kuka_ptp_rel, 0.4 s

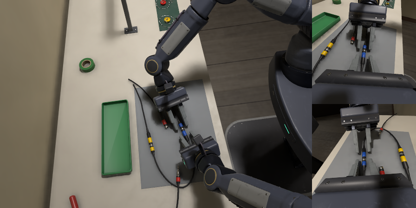R joints 1 64 0 73 35 64 53, 524 -7 15, -24 77 -59, 96 30 0, 28. L joints 21 53 20 105 51 23 47, 508 43 18, 24 -77 -59, -95 -30 0, 28. Torso joints 528. Camera 576 309 795, 3 -46 -89, -99 10 -9

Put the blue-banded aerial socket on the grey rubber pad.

R: PTP_REL {A1 -0.18, A2 -0.71, A3 -0.01, A4 0.31, A5 -0.01, A6 0.25, A7 0.34}
R: GRIP(27.8)
L: PTP_REL {A1 -0.80, A2 -1.64, A3 -0.70, A4 0.17, A5 -0.30, A6 1.10, A7 1.46}
